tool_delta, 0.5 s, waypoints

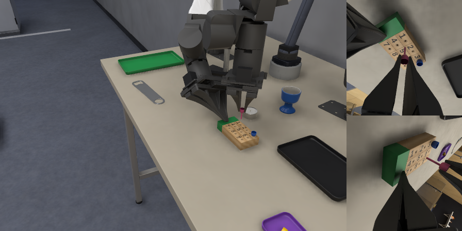R 119 396 610, 22 59 -77, 59 -71 -38, 0. L 154 355 590, -6 99 -16, 95 0 -32, 10. Camera 428, -1 54 84, 100 3 0

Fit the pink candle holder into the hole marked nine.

R500500500 L477503505500500500495
